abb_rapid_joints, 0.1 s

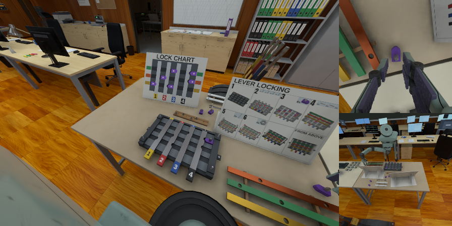R joints 94 101 -83 86 -80 97 -81, 586 -432 75, 0 0 -100, 96 -28 0, 28. Torso joints 620. Base. Camera 230 37 514, 65 32 -68, 44 -90 0
MoveAbsJ [94.1,100.8,-83.4,85.9,-79.6,97.1,-80.5], vmax, fine, tool0;
g_MoveTo 28.2;
Set_torso [619.5];
Set_base [0.0,0.0,0.0];

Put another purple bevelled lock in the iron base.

MoveAbsJ [94.1,100.4,-83.8,86.2,-80.1,96.6,-80.9], vmax, fine, tool0;
